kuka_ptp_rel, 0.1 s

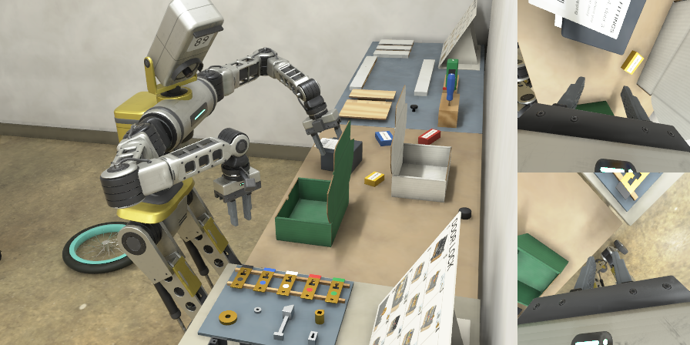R joints 113 72 -104 132 -81 91 -87, 320 -265 171, 2 0 -100, -56 -83 -1, 30. L joints 90 75 -95 122 -108 68 -43, 435 293 116, 38 -6 -92, 92 -6 38, 66. Torso joints 379. Base. Camera 836 -1519 989, -31 84 -46, 95 31 -6

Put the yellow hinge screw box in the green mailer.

R: PTP_REL {A1 -0.04, A2 -0.15, A3 -0.02, A4 -0.25, A5 0.17, A6 0.21, A7 0.06}
R: GRIP(33.4)
L: PTP_REL {A1 -0.62, A2 -1.44, A3 0.88, A4 -3.72, A5 1.85, A6 -1.00, A7 5.34}
L: GRIP(74.2)
